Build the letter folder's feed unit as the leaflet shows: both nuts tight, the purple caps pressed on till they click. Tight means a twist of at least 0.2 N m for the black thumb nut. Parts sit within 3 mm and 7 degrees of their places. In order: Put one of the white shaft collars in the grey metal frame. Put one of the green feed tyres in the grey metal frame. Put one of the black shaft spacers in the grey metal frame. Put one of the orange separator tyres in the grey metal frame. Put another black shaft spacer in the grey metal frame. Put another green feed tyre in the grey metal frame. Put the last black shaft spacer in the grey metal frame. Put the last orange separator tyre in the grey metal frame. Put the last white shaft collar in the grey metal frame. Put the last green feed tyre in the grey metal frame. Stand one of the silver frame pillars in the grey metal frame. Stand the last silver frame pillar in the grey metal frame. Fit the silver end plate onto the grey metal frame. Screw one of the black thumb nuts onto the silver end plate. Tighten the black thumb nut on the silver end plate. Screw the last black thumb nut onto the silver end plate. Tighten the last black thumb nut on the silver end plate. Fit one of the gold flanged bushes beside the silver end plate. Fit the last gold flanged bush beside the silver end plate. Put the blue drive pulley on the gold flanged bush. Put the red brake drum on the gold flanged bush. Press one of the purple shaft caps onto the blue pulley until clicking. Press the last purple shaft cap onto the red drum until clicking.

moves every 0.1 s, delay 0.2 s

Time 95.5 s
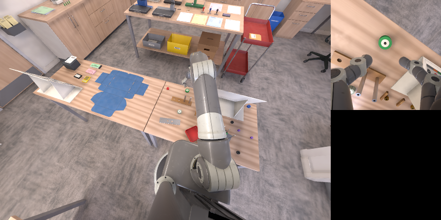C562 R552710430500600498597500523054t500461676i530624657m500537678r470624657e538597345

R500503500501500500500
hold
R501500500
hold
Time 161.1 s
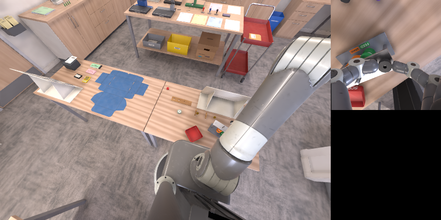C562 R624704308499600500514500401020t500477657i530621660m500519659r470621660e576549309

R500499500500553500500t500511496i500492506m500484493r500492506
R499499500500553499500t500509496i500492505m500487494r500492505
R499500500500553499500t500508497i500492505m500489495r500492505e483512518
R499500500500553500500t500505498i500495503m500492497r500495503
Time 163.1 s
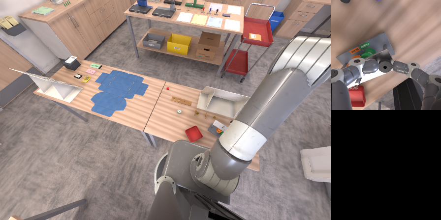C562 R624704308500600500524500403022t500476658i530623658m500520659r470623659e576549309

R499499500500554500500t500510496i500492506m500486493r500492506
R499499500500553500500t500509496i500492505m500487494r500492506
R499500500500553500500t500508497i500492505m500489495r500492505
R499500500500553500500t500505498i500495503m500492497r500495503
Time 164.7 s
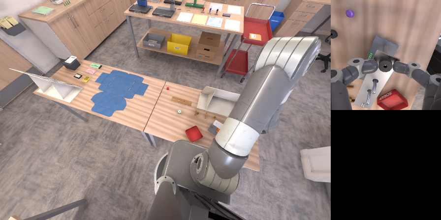C562 R624704308500600499491499400026t500474657i530617663m500523659r470617663e575549310

R500499500500493500500t500504499i500503498m500495498r500503498
R499500500500534501500t500510496i500496503m500486493r500496503
R499500500500552500500t500512494i500493506m500484491r500493506
R500500500500554500500t500510495i500492506m500486493r500492507
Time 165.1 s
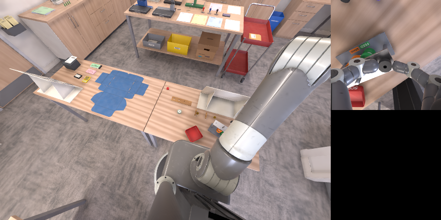C562 R624704308500600499524499403022t500475658i530623658m500520659r470623658e576549309

R500500500500553500500t500510496i500492506m500486494r500495504
R500499500500553499500i500492506m500487495r500495504
R500499500500553499500t500508496i500492505m500488495r500495503e484512517
R500500500500553500500t500505498i500495503m500492497r500498502
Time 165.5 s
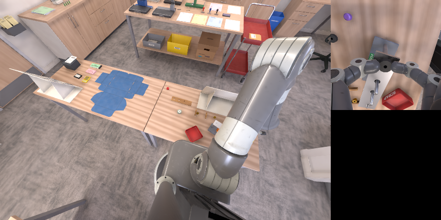C562 R624704308499600500445499417019t500478657i530613666m500519658r470613667e568554319

R500500500500553500500t500502499i500501499m500497499r500503498
R500500501500546500500t500499500i500506496m500500499r500506496
R499500500500507500500t500498499m500501499
R500500499500466500500t500497499i500503498m500502499
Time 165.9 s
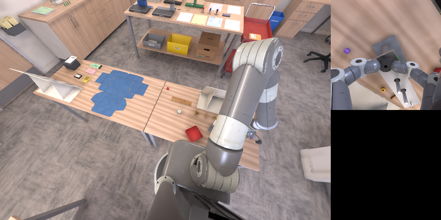C562 R624704308500600500400500491021t500477658i530610668m500520659r470611668e561561326

R501500499500449500500m500501500
R500500500500446500500t500499500
R500500500500446500500
R500500499500447500500i500504497m500501500r500504497e519484478
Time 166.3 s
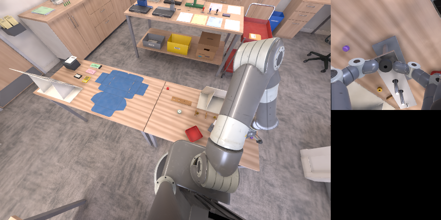C562 R624704308500600500420500440025t500474657i530613667m500522659r470612667e567556320

R501499500500447500500i500508494m500501501r500507495
R501499500500447500500r500507495
R500500500500447500500r500505496
R500500500500451501500i500503497m500501500r500505496
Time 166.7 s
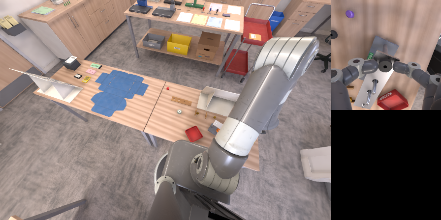C562 R624704308500600500501500400026t500474657i530619662m500523659r470617664e575550311

R501499500500470501500i500503497m500501500r500505496
hold
hold
Ri500501499
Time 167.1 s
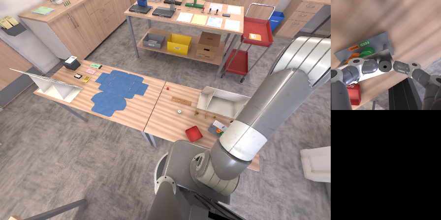C562 R625704308500600499547500412027t500474658i530622659m500524660r470622659e579548306

R500500500500504500500t500504500i500502498m500496500r500502498
R499500500500523500500t500504499i500500501m500494498r500500499
R499500500500543500500t500509496i500496504m500486493r500496503
R499501499500552500500t500514493i500493506m500480488r500493506
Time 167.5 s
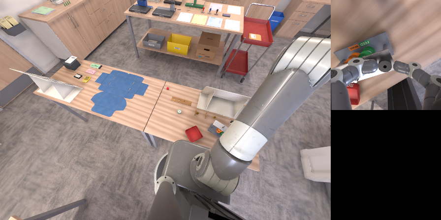C562 R624704308499600499540500408024t500475658i530624657m500522660r470624658e577548308

R500500500500554499500i500492506m500482491r500492506
R500500500500553499500i500492506r500492506
R500500500500553500500t500511495i500492506m500484493r500492506
R500500500500553500500t500509496i500492505m500486494r500492505e484514518
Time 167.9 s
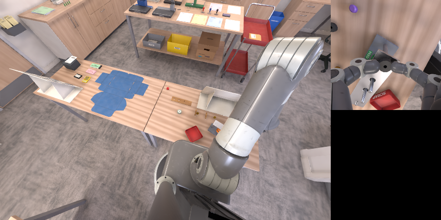C562 R624704308500600500462500407018t500478656i530616664m500519658r470616664e570553316

R500500500500553500500t500506497i500495503m500490496r500495503
R499500500500553500500t500502499i500502499m500496498r500502499
R500500501500545500500t500499500i500506496m500500499r500506496
R500500500500507500500t500498500m500501500
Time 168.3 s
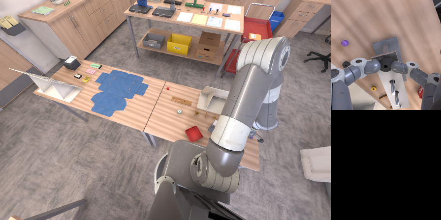C562 R624704308500600501406500465019t500478657i530608669m500519659r470608669e563560325

R500501499500467500500t500498500m500501500
R500500499500449500500
R500500500500446500500
R500500500499446500500m500500499e518484479
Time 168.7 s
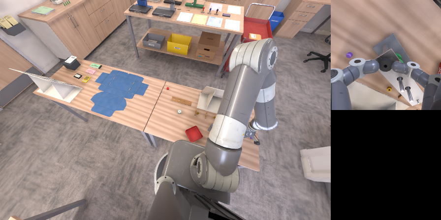C562 R624704308500600501414500449024t500475657i530614665m500522659r470614665e565557322

R501500500499446500500t500500499
R501499500500447500500
R500499500500447500500
R500500500500447501500
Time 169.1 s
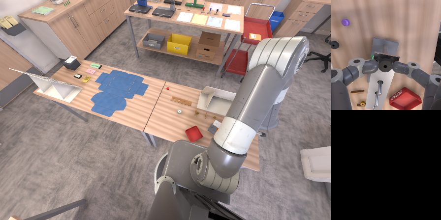C562 R624704308500600499480499402024t500475657i530614665m500522658r470614665e573551313

R501500500500455501500t500500501i500511492m500498502r500511492
R501500500501493500500t500505499i500508494m500493498r500508494
R499500499500534500500t500512496i500499501m500483492r500499501
R498500500500551500500t500516493i500493506m500478487r500493506
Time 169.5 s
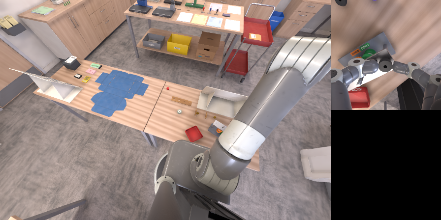C562 R625704308500600499537499407023t500474657i530621661m500521659r470621661e577548307

R499500500500554500500t500513494i500493505m500483490r500494505
R499500500500554500500t500512495i500495504m500483492r500495503
R499500500500554500500t500510496i500495503m500486494r500495503
R499500500500553500500t500508497i500493504m500488495r500496503
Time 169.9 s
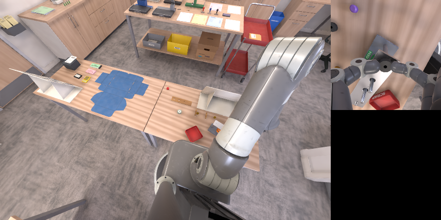C562 R624704308499600500463500407018t500478656i530613667m500519658r470613667e570553317

R499500500500553500500t500506498i500497502m500492497r500496503
R499500501499553500500t500502499i500502499m500497499r500499500
R500501501499545500500t500499500i500505497m500500499r500502499e486515516
R500501501500507499500t500498499i500503498m500501499
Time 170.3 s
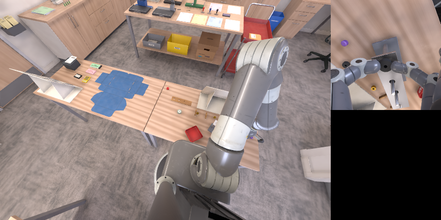C562 R624704308499600500403499475019t500477657i530609669m500520659r470607671e562560326

R500500500500467500500t500498499m500502499
R500500499500449500500m500501500
R501500500500445500500t500499500
R500500500500446500500
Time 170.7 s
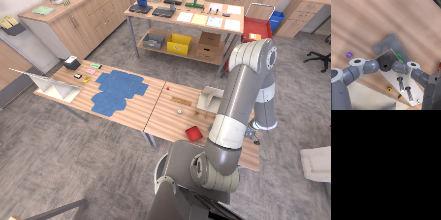C562 R624704308499600500409499458024t500475657i530612668m500522659r470611668e565557323

R500500499500447500500
R501499499500447500500i500503498m500501500r500503498
R501499500500447500500i500504497r500504497
R500500500500447500500
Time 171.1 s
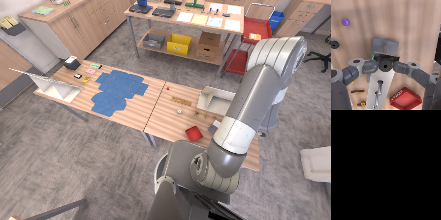C562 R624704307500600500480500402025t500474657i530613667m500522659r470611668e572551314

R500500500500455500500t500504501i500510492m500498501r500511490
R500500500500493501500t500504500i500510492m500495499r500511491
R500500500500534501500t500509496i500505495m500487494r500506495
R499500500500551500500t500514493i500497502m500480489r500499501e487508517
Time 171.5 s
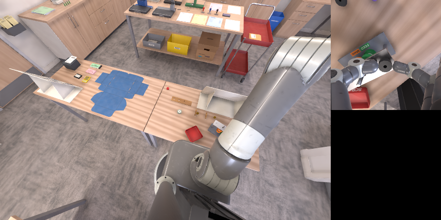C562 R624704308500600500537500407024t500475658i530618663m500522659r470616664e576549309

R500500500500554499500i500492506m500482490r500493506
R500499500500554500500t500512495i500492506m500482492r500492506
R500499500500554500500t500510496i500492506m500485494r500492506
R500500500500553500500t500509496i500492505m500488494r500493505
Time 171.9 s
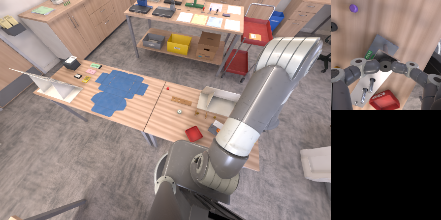C562 R624704308499600500453499412018t500478657i530614665m500519658r470614666e570553317

R500500500500553500500t500506497i500495503m500491496r500496503
R499500500500553500500t500502499i500501499m500497499r500501499
R500500500500545500500t500499500i500505497m500500499r500504497
R500500500500507500500t500498500i500505497m500501500
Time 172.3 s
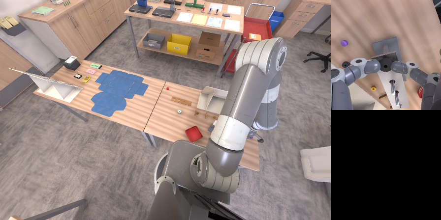C562 R624704308499600501403499475019t500477657i530608669m500520659r470609669e562561326

R500500500499466500500t500497500m500502500r500505496e510487487
R500500499500449500500
R500500499500446500500r500505496
R500500500500446500500m500500499
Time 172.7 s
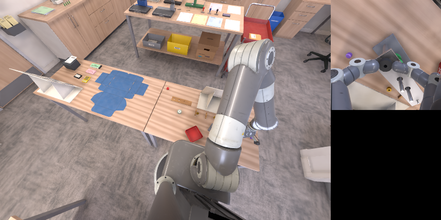C562 R624704308499600500409499458024t500475658i530612667m500522659r470609670e565557322

R500500501500447500500t500500499
R501500500500447500500i500503498m500501500r500509493
R501499499500447500500t500500501i500505496r500508494
R501499500500447500500t500500501r500508494
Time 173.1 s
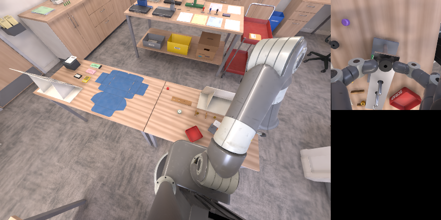C562 R624704308500600499470499405025t500474657i530613667m500522659r470609670e572551314

R500500500500455500500t500504501i500510492m500497501r500514489
R500500500500493501500t500504499i500506495m500495499r500511491
R499500500500534501500t500509496i500498501m500486494r500505495
R499500500500552500500t500514493i500492506m500480489r500497502
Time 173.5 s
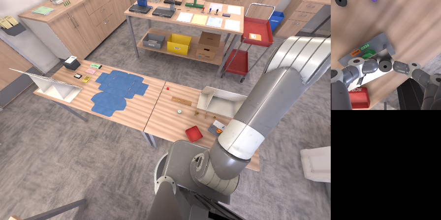C562 R624704308500600499537499407024t500475658i530621660m500522660r470618663e576549309

R499500500500554499500t500512494i500492506m500484491r500494505
R500500500500553499500t500511495i500492506m500484492r500495504
R499500500500553500500t500509496i500492505m500487494r500496502
R499499500500553500500t500507497i500492505m500490496r500497502e485513517
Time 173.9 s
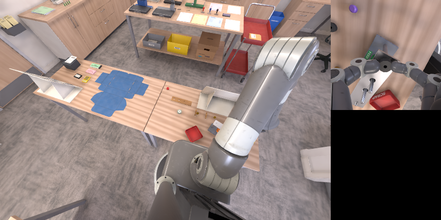C562 R624704308500600500463499407018t500478657i530614665m500519658r470612667e569554318

R500500500500553500500t500505498i500495503m500493497
R500500501500553500500t500502499i500502499m500497499r500502499
R500500501500549499500t500499500i500505497m500500499r500502499
R500500501500530499500t500498500m500501500
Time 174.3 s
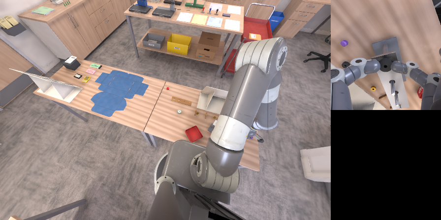C562 R624704308499600500403499475019t500477658i530607670m500520659r470610669e562561326

R500500500500510500500t500497499m500502499
hold
Rt500499500
R500500500500495500500
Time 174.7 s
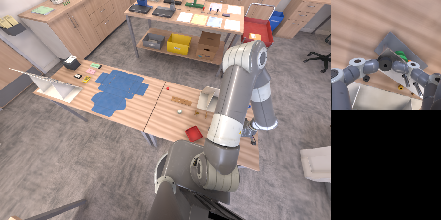C562 R624704308500600501400500502024t500475657i530611667m500522659r470611668e559563329

R500500500500477500500i500502499r500502498
R500500499500457500500i500507495m500501501r500507495
R500500499500448500500i500509493r500506495
R500500499500446500500
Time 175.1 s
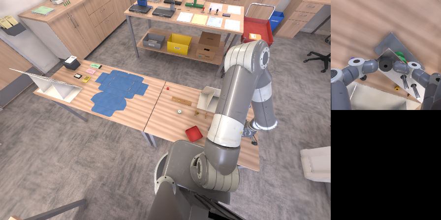C562 R624704308500600500403500477025t500474657i530613666m500522659r470610669e563560325

R500500500500446500500r500505496e518483479
R501499500500447500500i500503497r500507495
R501499500500447500500i500503498r500505496
R500500500500447500500r500505496
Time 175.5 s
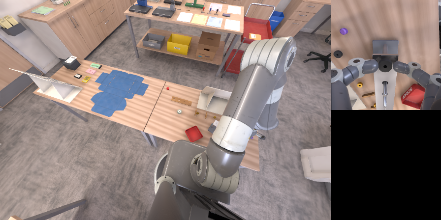C562 R624704307500600500461500408026t500474658i530621660m500523659r470614666e570553316

R500500500500448500500r500507493
R501499500500455500500t500504500i500501499m500497500r500508493
R500499500500493500500t500504499i500499500m500495498r500504497
R499500499500534501500t500509496i500496503m500486494r500496504
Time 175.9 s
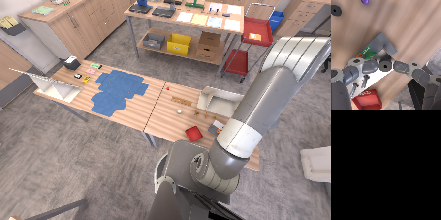C562 R624704308500600500530500405026t500474658i530624658m500523659r470620661e577548308

R499501499500551500500t500513493i500494505m500481490r500493506
R500500500500554500500i500494505m500484492r500492507
R500500500500554500500t500512495i500495504r500492506e485511519
R500500500500554500500t500510496i500495503m500486494r500492506
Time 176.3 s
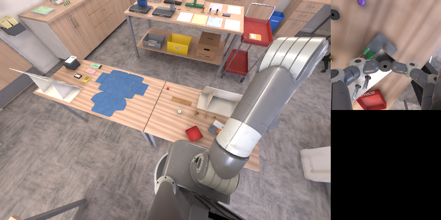C562 R624704307500600500483500401018t500477657i530615665m500518658r470618663e571552315

R500499500500553500500t500509496i500496503m500488495r500492505
R500500500500553500500t500506498m500492497r500496503
R500500500500553500500t500502499i500502499m500497499r500502499
R500500500500545500500t500499500i500502498m500500499r500505497
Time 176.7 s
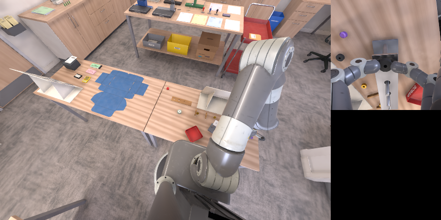C562 R624704308499600501410500456019t500477657i530610669m500519659r470608670e564559324

R500501500499507500500t500498499m500501499
R500501500499466500500t500497499m500501499
R500500499500449500500i500504497
R501499499501446500500t500499500
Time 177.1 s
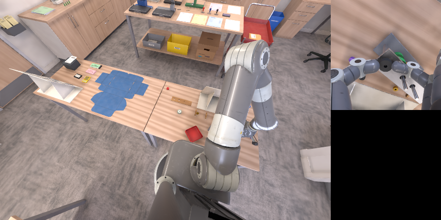C562 R624704307499600500403499477023t500475657i530607671m500521659r470613667e562561326

R500500500500446500500
R500500500500447500500i500507495r500502499
R501499500500447500500i500505496m500501501r500506495e519485477
R501499500500447500500i500512491m500502501r500506495
